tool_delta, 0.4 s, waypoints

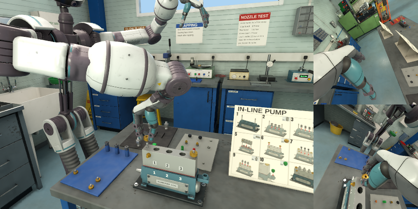R -48 329 628, 0 100 0, -76 0 65, 15, tips 21 38 153, 35 72 155, 8 74 155. L 218 -92 1191, -1 100 0, -99 -1 10, 119, tips 21 14 152, 30 -130 154, 6 -130 154. Base. Camera 540, -1 32 95, 100 3 0

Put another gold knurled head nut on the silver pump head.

R500501518500500500486t502518495i498491497m500492496 L500500500 B500500500
